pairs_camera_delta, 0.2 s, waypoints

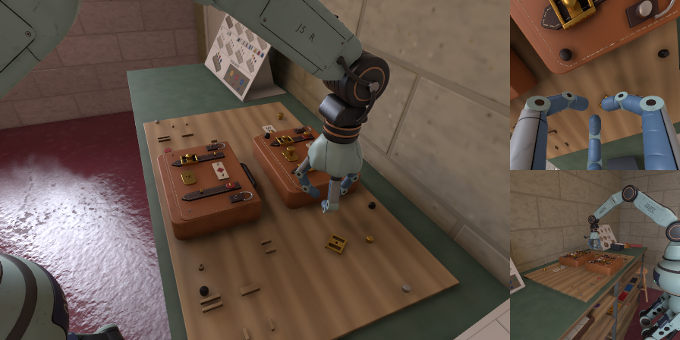R 137 60 594, -4 80 60, 83 36 -43, 22, tips 0 -19 132, 16 10 132, -17 10 132. Base. Camera 503, 3 -78 -63

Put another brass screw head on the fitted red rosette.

position x=+47 y=+18 z=-12 rotation rx=+0.1 ry=+0.9 rz=+0.2 grip=+1 thumb thumb_x=+0 thumb_y=+0 thumb_z=+0 index index_x=+0 index_y=+0 index_z=+0 middle middle_x=+0 middle_y=+0 middle_z=+0 | base forward=+0 left=+0 turn_left=+0.0
